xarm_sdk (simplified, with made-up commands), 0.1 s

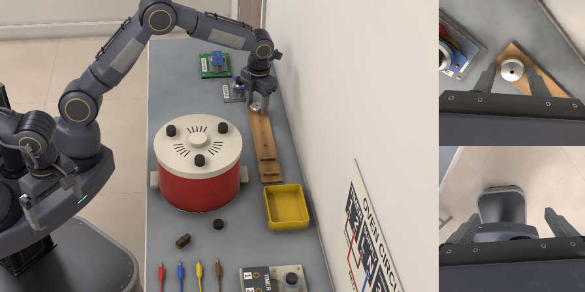R 357 -120 182, 0 0 -100, 0 -100 0, 110. L 378 618 26, 0 0 -100, 99 -15 0, 53. Base. Camera 1182 -566 1164, -46 57 -68, 78 63 0
right.set_servo_cartesian([357.2, -119.8, 182.5, 179.9, 0.1, 0.0])
right.set_gripper_position(850)
left.set_servo_cartesian([377.8, 618.0, 26.4, -180.0, 0.2, 81.2])
left.set_gripper_position(408)
base.move(0.0, 0.0, 0.0)

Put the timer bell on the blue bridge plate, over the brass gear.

right.set_servo_cartesian([357.1, -119.9, 182.5, 180.0, 0.1, 0.0])
left.set_servo_cartesian([377.5, 618.0, 26.8, -179.9, 0.2, 81.2])
left.set_gripper_position(285)
